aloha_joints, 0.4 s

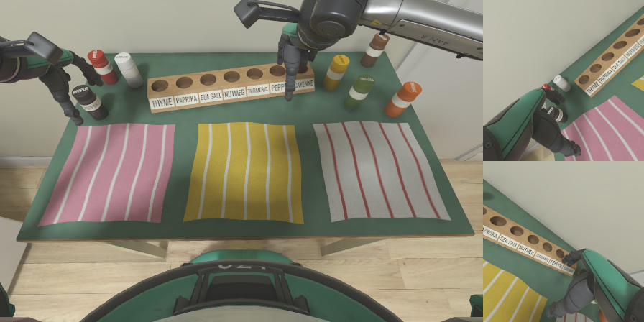R joints 84 46 -78 121 -132 86 -107, 491 -93 162, 0 0 -100, 100 -1 0, 89, tips 15 -6 124, 24 98 126, 6 100 125, -10 40 66, -21 39 60. L joints 8 49 10 131 45 -89 24, 443 316 146, 0 0 -100, -100 -1 0, 90, tips 15 6 124, 24 -98 125, 6 -100 125, -10 -40 66, -21 -39 60. Torso joints 248. Base. Head 0 55. Camera 121 0 481, 47 0 -88, 0 -100 0
[0.133, 0.860, 0.169, 2.279, 0.777, -1.552, 0.427, 0.94, 0.015, 0.006, 0.124, 0.024, -0.098, 0.125, 0.006, -0.100, 0.125, -0.010, -0.040, 0.066, -0.021, -0.039, 0.060, 1.459, 0.804, -1.355, 2.105, -2.303, 1.498, -1.875, 0.93, 0.015, -0.006, 0.124, 0.024, 0.098, 0.126, 0.006, 0.100, 0.125, -0.010, 0.040, 0.066, -0.021, 0.039, 0.060, 0.248, 0.000, 0.000, 0.000, 0.000, 0.961]

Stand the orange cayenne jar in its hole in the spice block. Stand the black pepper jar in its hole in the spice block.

[0.185, 0.868, 0.148, 2.209, 0.771, -1.537, 0.421, 0.80, 0.015, 0.002, 0.125, 0.024, -0.095, 0.125, 0.006, -0.096, 0.125, -0.010, -0.041, 0.066, -0.021, -0.040, 0.060, 1.440, 0.995, -1.323, 2.138, -2.268, 1.427, -1.944, 0.79, 0.015, -0.001, 0.125, 0.024, 0.095, 0.126, 0.006, 0.096, 0.125, -0.010, 0.041, 0.066, -0.021, 0.040, 0.060, 0.248, 0.000, 0.000, 0.000, 0.000, 0.960]
